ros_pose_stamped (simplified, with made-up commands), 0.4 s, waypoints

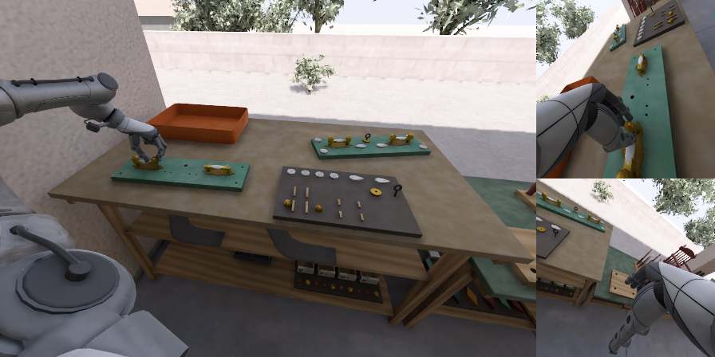R 501 -450 255, 0 0 -100, 100 0 0, 104, tips 9 -10 133, 25 112 135, 7 113 135, -11 113 131. L 483 715 67, -2 1 -100, -81 59 2, 21, tips 15 -30 134, 26 -68 135, 6 -68 135, -11 -46 62. Base. Head 29 39. Camera 127 44 483, 68 38 -63, 49 -87 0
right_pose: {position: {x: 0.5008, y: -0.4501, z: 0.2549}, orientation: {x: -0.707, y: -0.707, z: 0.001, w: 0.001}}
right_gripper: {position: 0.1037}
right_thumb: {thumb_x: 0.0088, thumb_y: -0.0100, thumb_z: 0.1331}
right_index: {index_x: 0.0249, index_y: 0.1122, index_z: 0.1349}
right_middle: {middle_x: 0.0065, middle_y: 0.1127, middle_z: 0.1353}
right_ring: {ring_x: -0.0114, ring_y: 0.1131, ring_z: 0.1313}
left_pose: {position: {x: 0.4826, y: 0.7153, z: 0.0670}, orientation: {x: 0.452, y: -0.892, z: -0.007, w: 0.006}}
left_gripper: {position: 0.0213}
left_thumb: {thumb_x: 0.0152, thumb_y: -0.0304, thumb_z: 0.1344}
left_index: {index_x: 0.0258, index_y: -0.0682, index_z: 0.1353}
left_middle: {middle_x: 0.0060, middle_y: -0.0675, middle_z: 0.1355}
left_ring: {ring_x: -0.0109, ring_y: -0.0461, ring_z: 0.0616}
base: {forward: 0.0000, left: 0.0000, turn_left: 0.000}
head: {pan: 0.513, tilt: 0.674}

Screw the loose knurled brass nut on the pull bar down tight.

right_pose: {position: {x: 0.5012, y: -0.4500, z: 0.2548}, orientation: {x: -0.707, y: -0.707, z: 0.000, w: 0.001}}
left_pose: {position: {x: 0.4828, y: 0.7142, z: 0.0672}, orientation: {x: 0.719, y: -0.695, z: -0.004, w: 0.002}}
left_gripper: {position: 0.0221}
left_thumb: {thumb_x: 0.0152, thumb_y: -0.0301, thumb_z: 0.1344}
left_index: {index_x: 0.0255, index_y: -0.0705, index_z: 0.1353}
left_middle: {middle_x: 0.0070, middle_y: -0.0698, middle_z: 0.1353}
left_ring: {ring_x: -0.0109, ring_y: -0.0435, ring_z: 0.0703}
head: {pan: 0.511, tilt: 0.675}
